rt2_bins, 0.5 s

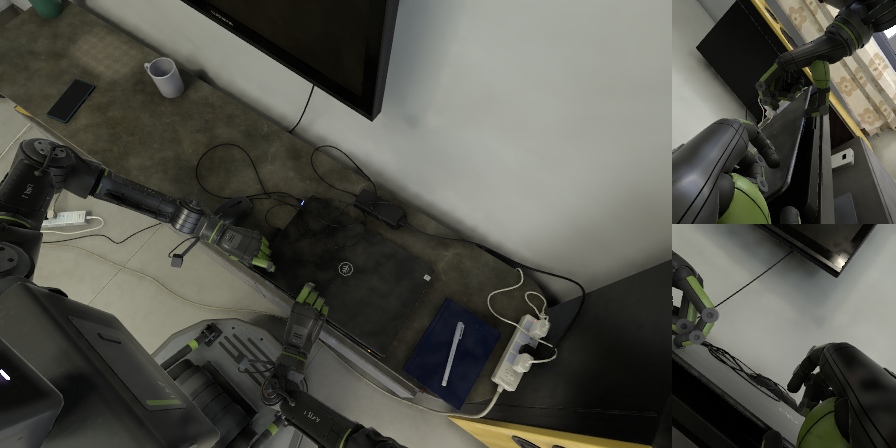R 377 -44 56, 69 30 -66, 60 27 75, 25, tips 20 19 107, 17 74 108, 6 44 74, -10 40 66, -21 39 59. L 356 94 28, 16 -53 -83, -26 79 -55, 24, tips 16 -20 106, 16 -75 106, 6 -44 67, -10 -41 60, -22 -40 54. Camera 257 -230 1029, 28 25 -93, 67 -74 0

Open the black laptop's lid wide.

0 129 126 118 128 128 128 204 127 128 129 128 128 128 128 128 128 128 128 128 128 128 128 128 128 128 128 128 128 200 128 128 128 128 128 128 128 128 128 128 127 127 128 128 128
